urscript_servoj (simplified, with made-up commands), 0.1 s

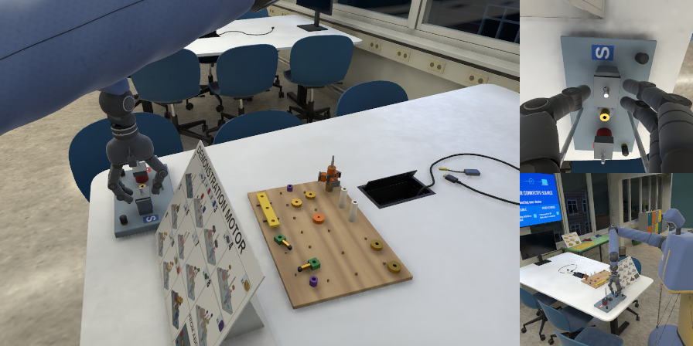R joints 108 23 -119 121 -63 1 46, 611 -39 81, 3 1 -100, -75 66 -1, 48, tips 0 -36 176, 15 34 178, -15 34 178. Torso joints 621. Base. Camera 123 -710 650, 71 43 -56, 51 -86 -1
servoj([1.8785, 0.3993, -2.0719, 2.1198, -1.1020, 0.0219, 0.8088])
rq_move(175)
set_thumb([0.000, -0.036, 0.176])
set_index([0.015, 0.034, 0.178])
set_middle([-0.015, 0.034, 0.178])
set_torso([0.621])
set_base([0.000, 0.000, 0.0000])

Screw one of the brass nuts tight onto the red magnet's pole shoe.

rq_move(168)
set_thumb([0.000, -0.038, 0.176])
set_index([0.015, 0.036, 0.178])
set_middle([-0.015, 0.036, 0.178])
